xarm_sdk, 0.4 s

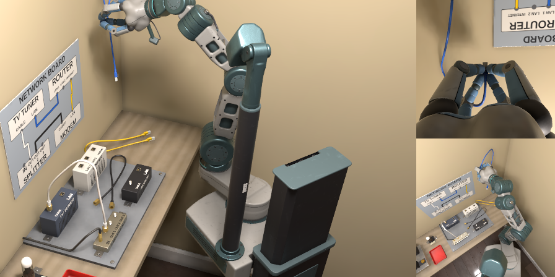R 533 268 556, 74 54 -40, -18 73 66, 11, tips 0 -15 158, 16 0 158, 0 14 156, -15 0 156. Base. Camera -910 912 1312, 64 -47 -61, -55 -83 7
arm.set_servo_cartesian([532.8, 267.9, 556.2, 121.6, 39.5, 147.7])
arm.set_gripper_position(58)
arm.move_thumb(0.0, -15.5, 157.8)
arm.move_index(16.1, 0.0, 157.8)
arm.move_middle(0.0, 14.4, 156.1)
arm.move_ring(-15.3, 0.0, 156.3)
base.move(0.0, 0.0, 0.0)

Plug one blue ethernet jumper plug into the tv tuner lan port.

arm.set_servo_cartesian([532.8, 267.9, 556.2, 121.6, 39.5, 147.6])
arm.set_gripper_position(0)
arm.move_thumb(0.0, -12.9, 156.6)
arm.move_index(15.5, 0.0, 157.6)
arm.move_middle(0.0, 2.0, 149.9)
arm.move_ring(-1.9, 0.0, 149.1)
base.move(-0.1, 0.0, 0.0)
